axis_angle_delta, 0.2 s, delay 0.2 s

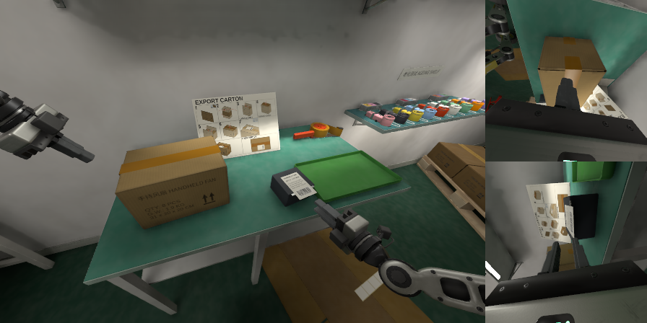R 376 -283 105, 95 28 -17, -12 -19 -98, 24. L 495 334 274, 17 -38 -91, 98 11 14, 0. Base. Head -8 40. Camera 124 -12 527, 76 -11 -64, -14 -99 0

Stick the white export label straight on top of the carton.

right position: 1.1 -1.8 -1.4; rotation: 0.36 0.92 -0.19 12.4
left position: -1.1 -5.9 0.0; rotation: 0.10 -0.56 -0.82 6.9; gripper: 0.1
head: 0.1 0.0
